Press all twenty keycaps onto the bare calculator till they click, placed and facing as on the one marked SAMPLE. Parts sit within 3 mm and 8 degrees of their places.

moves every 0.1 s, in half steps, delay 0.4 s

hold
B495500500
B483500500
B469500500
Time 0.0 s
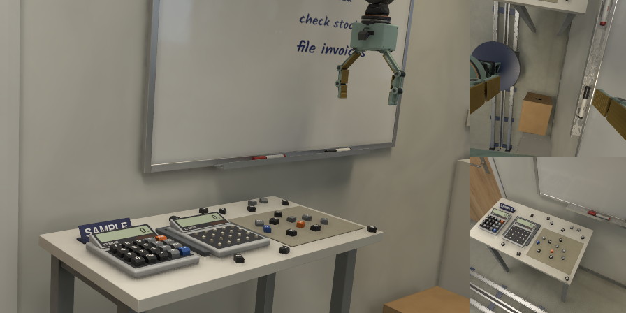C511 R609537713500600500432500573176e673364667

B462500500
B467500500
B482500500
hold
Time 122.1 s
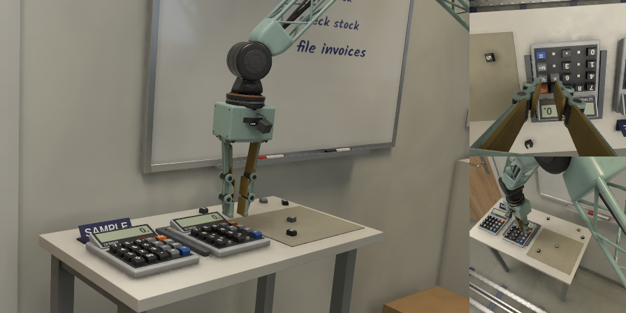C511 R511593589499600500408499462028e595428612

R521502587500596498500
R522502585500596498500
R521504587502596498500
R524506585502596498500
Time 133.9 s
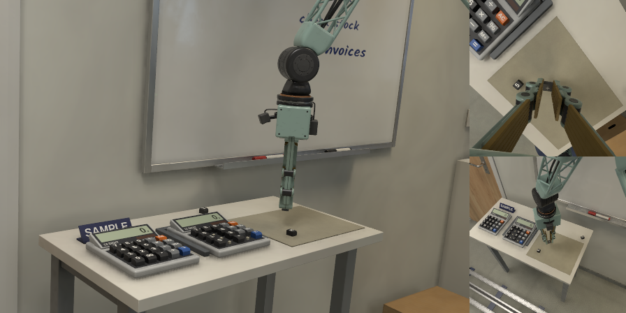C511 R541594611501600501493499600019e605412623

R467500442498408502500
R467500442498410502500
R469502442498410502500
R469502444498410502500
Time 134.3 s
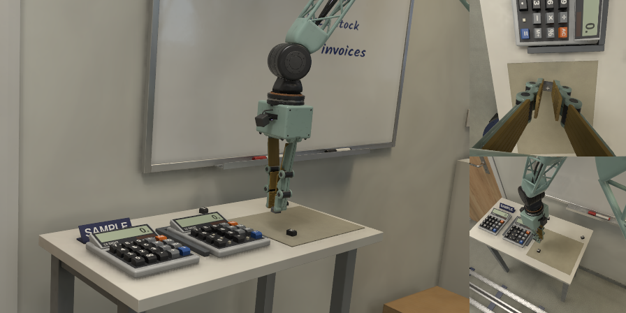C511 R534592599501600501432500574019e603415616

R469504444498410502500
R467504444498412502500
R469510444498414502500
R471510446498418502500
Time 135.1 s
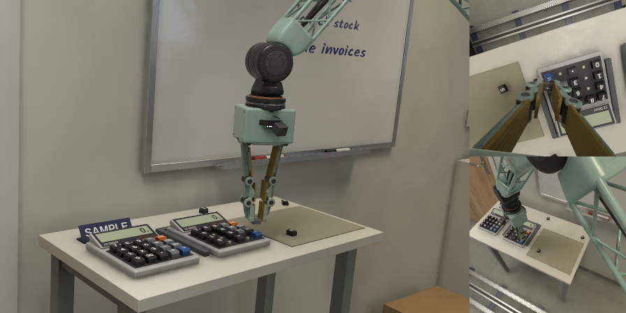C511 R521594575501600501411501454019e598427602

R500512500500500502500
R500504500
hold
hold
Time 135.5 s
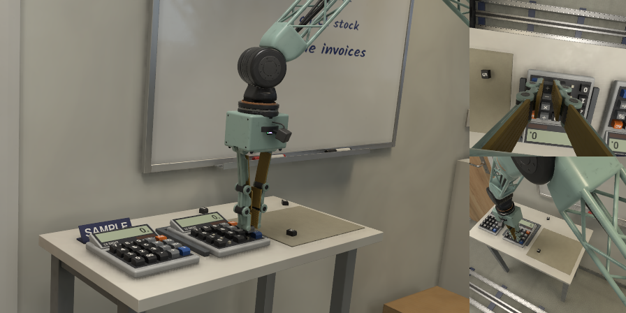C511 R518597570501600500427501432019e597431600

R500504500
R500504500
R500508500
R500510500
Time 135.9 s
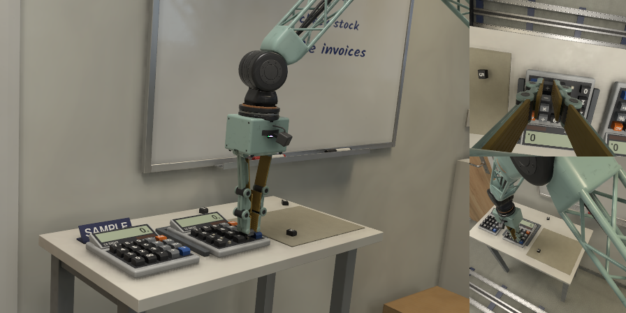C511 R518598570500600500426500432019e597431600

hold
hold
R500502500
hold
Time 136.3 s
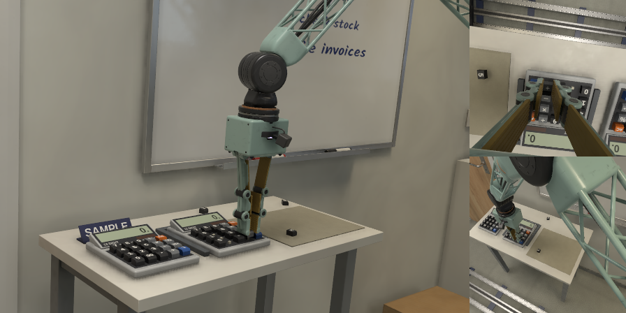C511 R518599570500600500426500432019e596432600

R500502500500500500510
R500502500500500500509
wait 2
R500500500
R500484500
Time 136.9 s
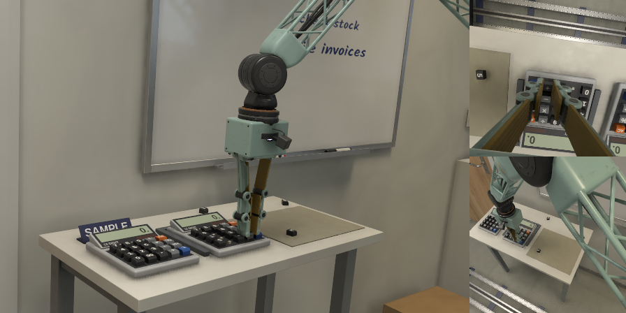C511 R518600570500600500426500432019e596432600

R503468505500504500500
R519464518500528500500
R537478535500556500500
R551494547500576500500
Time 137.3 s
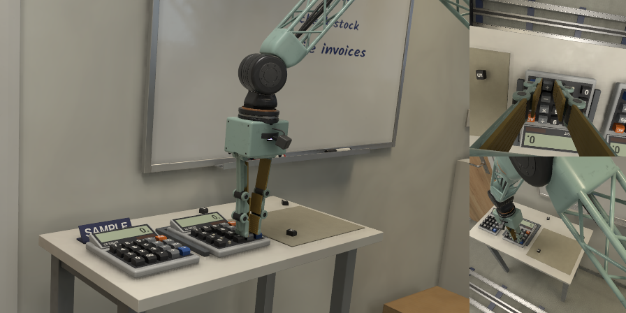C511 R518599570500600500426500432028e597431600

R558502555500586498500
R559510555500590498500
R559514555500590498500
R559516555500590498500
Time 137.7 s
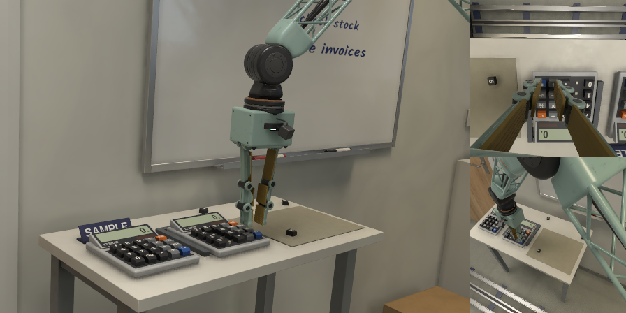C511 R523594575499600500411499454028e601423604

R559520555501588496500
R554524550501580496500
R541524535501560496500
R525520523503538496500
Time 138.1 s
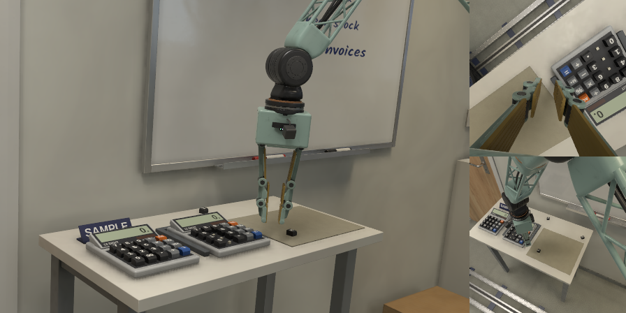C511 R535596586498600500401499517028e604416609

hold
R502504502502504498500
R500500500
hold
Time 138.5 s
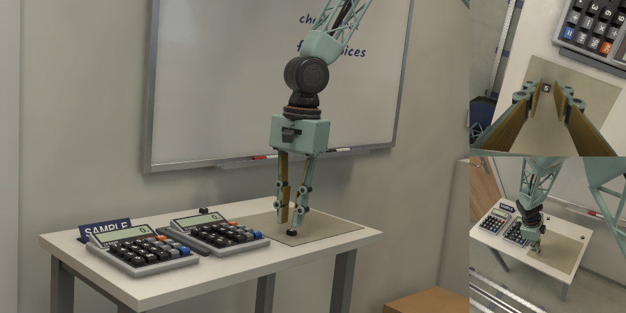C511 R545600595499600499423500563028e604415613

R500504500
R500512500
R498520500
R498516500
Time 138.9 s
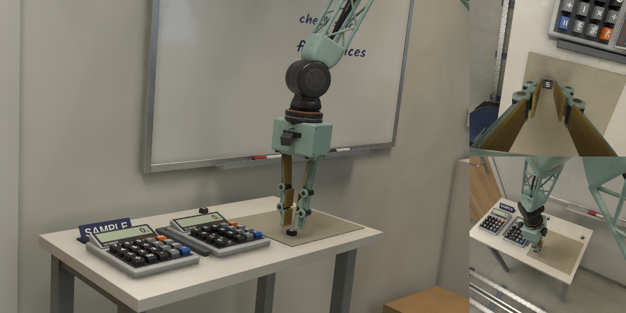C511 R546602596500600500426500567028e604416613

R500506500
hold
hold
R500500500500500500472
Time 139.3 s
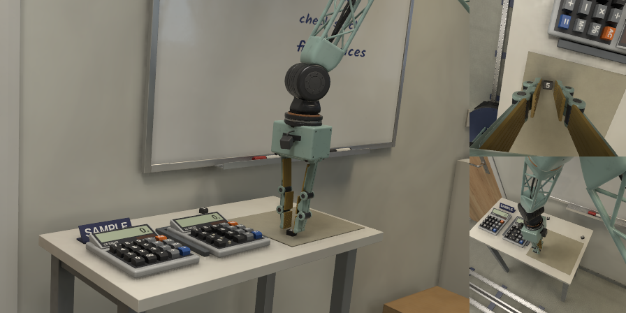C511 R546604596500600500425500567028e602418612

hold
hold
hold
hold
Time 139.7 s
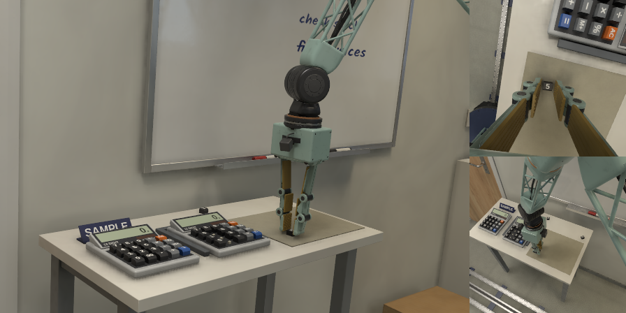C511 R546604596500600500425500567028e602418612

hold
R500492500
R500470500
R492452497500508500500
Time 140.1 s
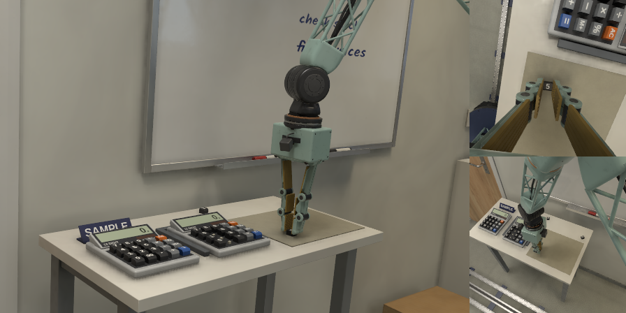C511 R546604596500600500425500567019e602418612

R470450485500530500500
R446464470500554498500
R430480461500570498500
R420488456500578500500
R416492455500582502500
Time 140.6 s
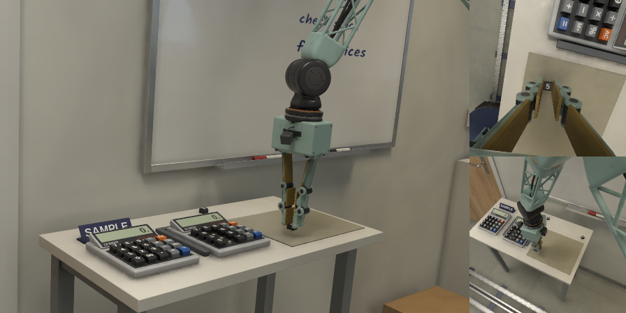C511 R545598595499600500429499570019e606413613

R416496455499584504500
R417500453499584504500
R417502453499584504500
R416506455499584504500
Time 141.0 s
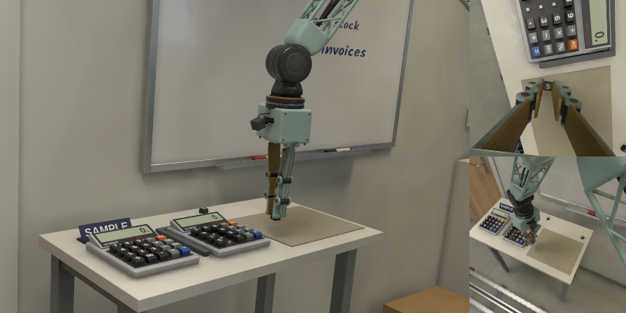C511 R530593588502600501472500596019e601420609

R418510457497580506500
R426514461497572506500
R444518470499554504500
R465520480499534504500
